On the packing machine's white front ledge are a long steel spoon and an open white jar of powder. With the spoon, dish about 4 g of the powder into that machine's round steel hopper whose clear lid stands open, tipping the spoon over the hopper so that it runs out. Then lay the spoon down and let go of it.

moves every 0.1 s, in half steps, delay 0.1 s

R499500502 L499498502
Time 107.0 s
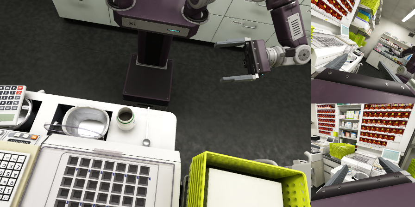C564 R435603391524507403411461475110e468559460 L562619345401507488486474596110e597587401

R505506489504500499500
R514518471513500497460
R526534449524498494460 L500500500
R537548431531500492460
R546556421535502493460
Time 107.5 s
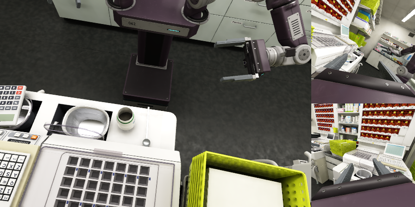C564 R439609382526518405411467469059e470559459 L562619345401507488486474596110e597587401

R552560423537504493500
R558560431535508493500
R563558436535510493500
R568558439535512495500
R569556442532514496500
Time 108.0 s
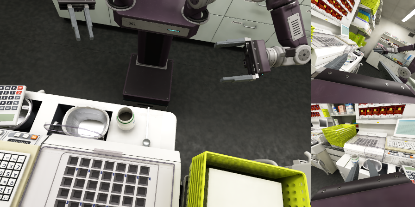C564 R454625362523546415407485466030e473559461 L562619345401507488486474596110e597587401

R573556445528514495500
R576558448526516497500
R575560452523516498500
R576560454521518497500
R576560454517518498500
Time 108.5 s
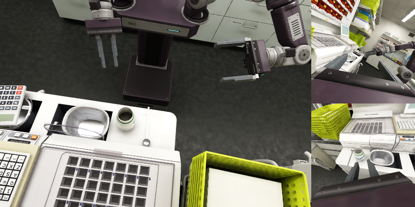C564 R474641347514566426403495477030e470559451 L562619345401507488486474596110e597587401

R576560456513518497500
R574564462511518497500
R574564462507518498500
R574566462502518499500
R574568462501516496500
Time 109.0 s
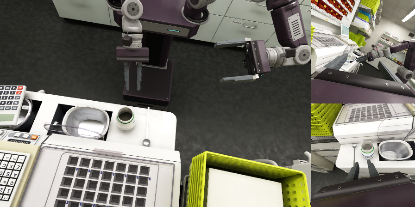C564 R494659336502574433400498494030e479566430 L562619345401507488486474596110e597587401

R565568466499514496500
R550568468501512496500
R534560474501508498500
R517550482502504499500
R507532489
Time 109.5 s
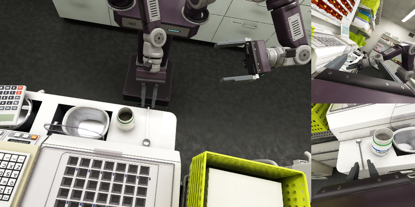C564 R508677327496575434400499505030e492579414 L562619345401507488486474596110e597587401

hold
R499500502
hold
hold
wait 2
R497498503
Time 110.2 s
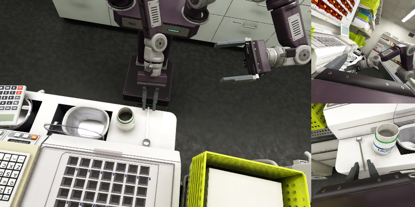C564 R509680326497575434400500505030e493582411 L562619345401507488486474596110e597587401

hold
hold
R498498501
R498500499
R497504497
R497508497
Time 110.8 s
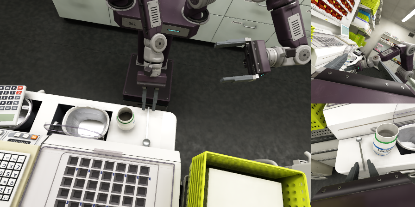C564 R509680326497575434400500505030e493582411 L562619345401507488486474596110e597587401

R499508496
R499506496
R499506496
R499506498
R498506499
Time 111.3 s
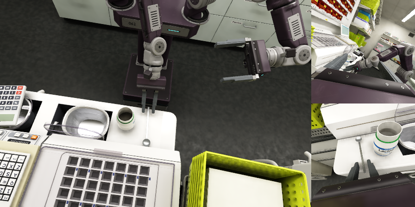C564 R509683324496576435400500505030e493584409 L562619345401507488486474596110e597587401

R498506501502500501500
R499504502
R499504502
R499504502501500498500
R498504501
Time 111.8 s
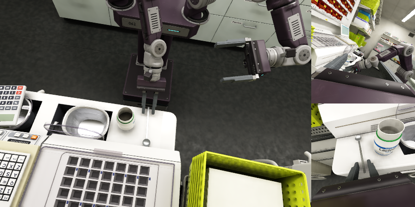C564 R509684324496576435400500505030e494586408 L562619345401507488486474596110e597587401

R498506501
R498500501
hold
hold
hold
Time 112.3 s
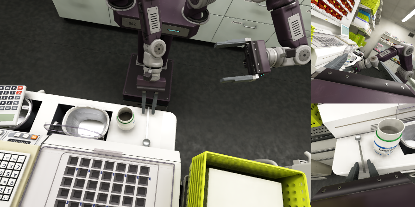C564 R509684324497576435400500505030e494586408 L562619345401507488486474596110e597587401

hold
hold
hold
R498500501500500500470
hold
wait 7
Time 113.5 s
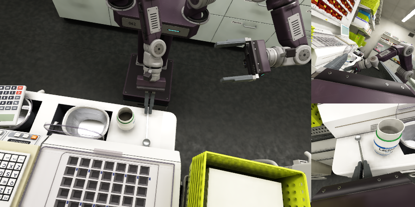C564 R508684324497576436400500505007e494586408 L562619345401507488486474596110e597587401

hold
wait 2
R501500521500506500500
R502498538500510500500
R503498544500510500500
R500500537502508501510
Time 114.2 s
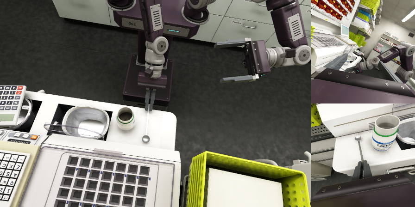C564 R509684329494576436400500510007e495584410 L562619345401507488486474596110e597587401

R500502523
R497500510500502500500
R497500503
R499500504
R500506506
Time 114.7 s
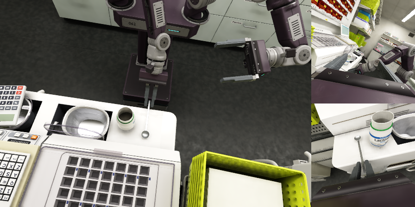C564 R509685332492577436401500513017e496583412 L562619345401507488486474596110e597587401

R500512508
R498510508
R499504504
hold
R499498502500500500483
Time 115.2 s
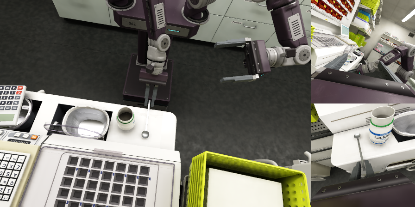C564 R510687333492577436401500513017e497584411 L562619345401507488486474596110e597587401

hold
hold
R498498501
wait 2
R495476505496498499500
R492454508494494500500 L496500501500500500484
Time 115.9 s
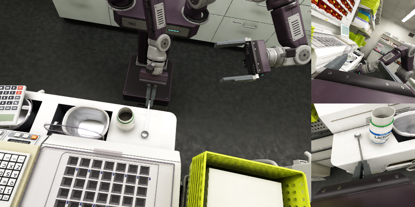C564 R509686333492577436401500513007e497584411 L562619345401507488486474596110e597587401

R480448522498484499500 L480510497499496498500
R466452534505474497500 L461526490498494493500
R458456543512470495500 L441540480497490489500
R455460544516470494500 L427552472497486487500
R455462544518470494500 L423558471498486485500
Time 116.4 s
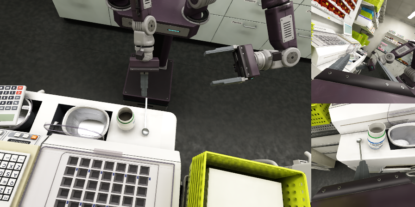C564 R502673341506578438400502493000e486572421 L553626341402512482480477595094e593585400

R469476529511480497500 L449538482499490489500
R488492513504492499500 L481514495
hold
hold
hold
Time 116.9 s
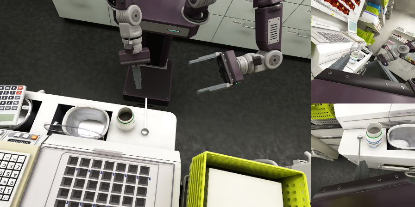C564 R498669345515582445402505481000e479567427 L544633338404517476473478594094e588583400

hold
R505504495495506503500
R514510485491510504524
R524514480486516507500
R528518474484522506500
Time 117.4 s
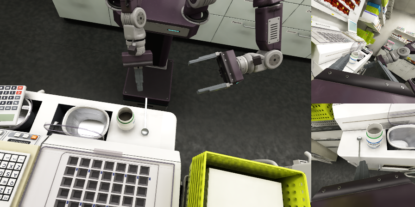C564 R500671343510580441401502486006e481568425 L544633338404517476473479594094e588583400

R527526476485522502500
R522534479489518501500
R515536483494512498500
R507532489501506498500
R501518496
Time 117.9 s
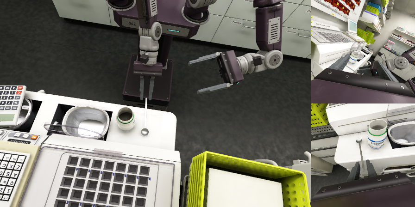C564 R506679337498574433400500502024e491576417 L544633337404517476473479594094e588583400

hold
hold
hold
R501508498500502500500
R503518495
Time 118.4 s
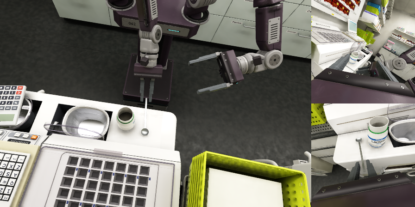C564 R506681336498575434400500503024e492578415 L544633338404517476473479594094e588583400

R503524497
R500520500
R498512501498500499500
hold
R499498504
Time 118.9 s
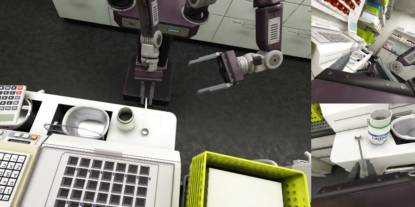C564 R506686335498575433400500504024e494582412 L544633337404517476473479594094e588583400

R499498504500500500476
hold
hold
hold
hold
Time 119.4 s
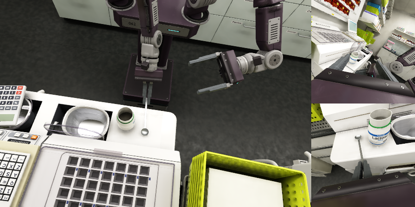C564 R506686336498575433400500503007e494582412 L544633338404517476473479594094e588583400

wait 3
R495476503498498499500
R492452508496494501500
R480440520502486501500
R468440529510476501500 L495500503
R460446535516470500500 L480512497499496498500
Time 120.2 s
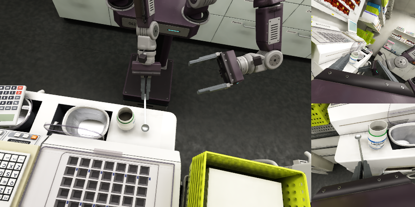C564 R504676338503575434400500496007e490576417 L544633338404517476473479594094e588583400

R457452538519470499500 L462526488498494493500
R454454540519470497500 L443540481499490489500
R452454541519468497500 L430552477497486487500
R447452542521468499500 L424558476496484484500
R441448542522470504500 L422558473496484484500
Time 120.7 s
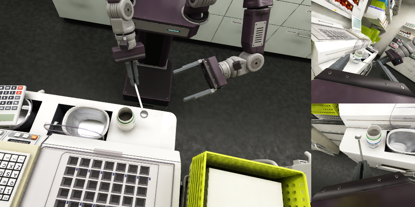C564 R493663348521585451406505468007e475566430 L531643333408524468464483592094e581582398

R436444539524476511500 L422560473498484485500
R434440532524478517500 L422560475498484483500
R433436526526480519500 L424560476496482482500
R434436524527482522500 L424560476496482482500
R435436520525482523500 L424560476498484483500
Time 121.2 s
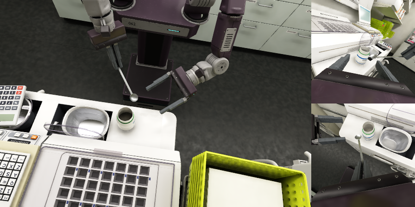C564 R476647357518595475414503449007e470564434 L510659325418535455449492586094e567584394

R440438517523484521500 L427556479498484485500
R450448516520488518500 L441544482497486487500
R463462513517492515500 L457532489499490489500
R481478507 L477516494500494494500
R495492503503498503500
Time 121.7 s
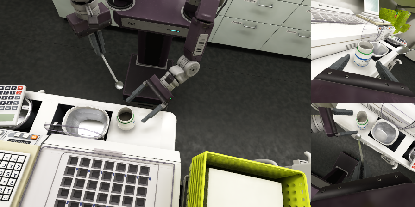C564 R463634360505600494420500440007e468566428 L494672320428544446440499580094e552589391

hold
hold
hold
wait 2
R504498501 L501496504
hold
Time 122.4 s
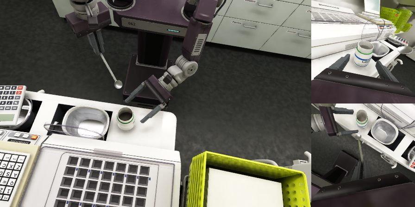C564 R462634360504600495421500439007e468567427 L493672320429544445439500579094e551589391

hold
hold
L484508490
L467520475
L455528465
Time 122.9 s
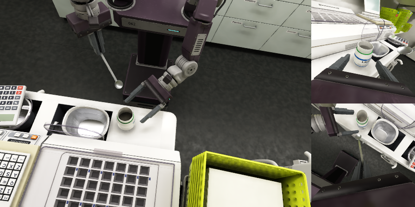C564 R463634360504600495421500439007e468567427 L492673319429544445439500579094e550590391

L452530462
L457526468
L469518477498498501473
L485508488
L493502496
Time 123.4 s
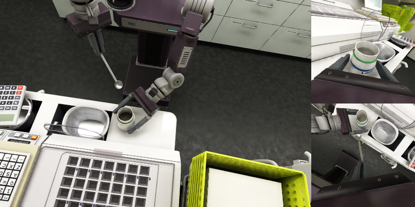C564 R463634360504600495421500439007e468567427 L481680310429544445439500579085e543601386

hold
hold
L500500500500500500497
hold
hold
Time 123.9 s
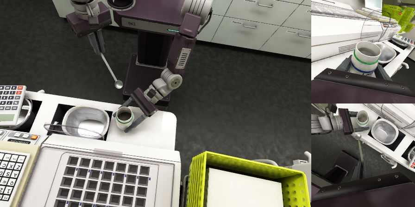C564 R463634360504600495421500439007e468567427 L480680309429543445439500579069e542602386

hold
L502492507495504495500
L503486511488508491500
L504482516483510487500
L505484520480514482500
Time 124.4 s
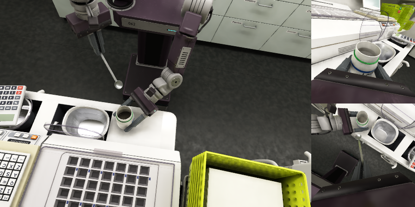C564 R463634360504600495421500439007e468567427 L480679310429544445441505581069e543601387

L506484522477516479500
L506488522477516479500
R501500502 L506490522479514478500
L506490522479514478500
L506490522480514476500
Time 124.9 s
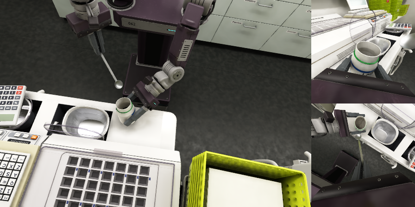C564 R463634360504600495421500439007e468567427 L482676316430546445455532584069e543595390

L506492522480514476500
L506496522481514476500
L507498520481514476500
L506498518485510479500
L505500514490508485500
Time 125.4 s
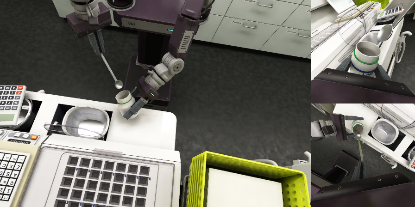C564 R463634360504600495421500439007e468567427 L483675321434551445476555580069e543589394

L504498507494504490500
L503498505
hold
hold
hold
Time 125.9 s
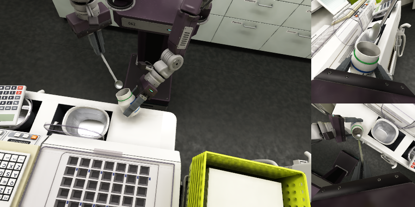C564 R463634360504600495421500439007e468567427 L484675323436553445484561578069e542587395

hold
R507510496
R514522487501498502500
R519534476503498505500
R525542467505500505500
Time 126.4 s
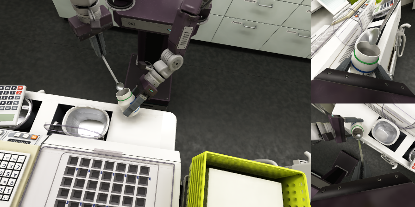C564 R464637359503600496421500439007e468568425 L484675323436553445483561578069e542587395

R530544465509500506500
R530544465508500508500
R529540468506500508500
R524534473505500505500
R518526480503500503500
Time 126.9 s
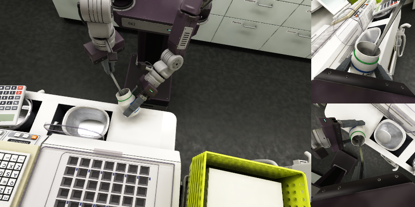C564 R471649349497600504421500439007e473578411 L484675323436553445483561578069e542587395

R514520485
R508516492491500494500
R505514497483500487500
R501510502478500482500
R498508506476500481500
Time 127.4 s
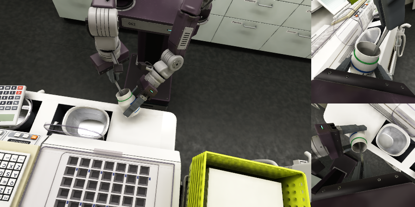C564 R474655345500600500421500438007e473580409 L484675323436553445483561578069e542587395

R495506509476500481500 L499498502
R493504512478500482500
R487500517479500484500
R483498524481500487500
R482498528481500487500
